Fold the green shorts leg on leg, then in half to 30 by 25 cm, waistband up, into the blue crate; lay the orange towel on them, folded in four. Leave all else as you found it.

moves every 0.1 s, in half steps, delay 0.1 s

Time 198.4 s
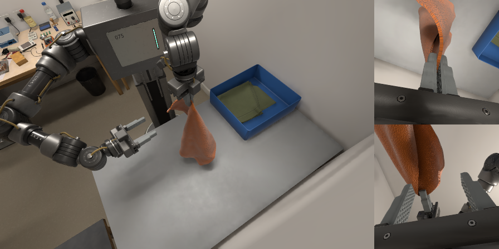C557 R453648344578511562438500578070e339622335 L491631353500600500572500569003e515540413

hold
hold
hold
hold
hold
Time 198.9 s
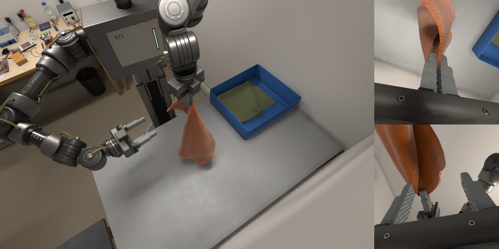C557 R453648344578511562438500578070e339622335 L491631353500600500572500569003e515540413

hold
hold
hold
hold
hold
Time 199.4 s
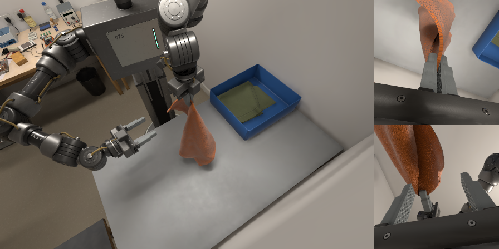C557 R453648344578511562438500578070e339622335 L491631353500600500572500569003e515540413

R504500503500500500486
R509500509
R514498514
R516498518
R521498521
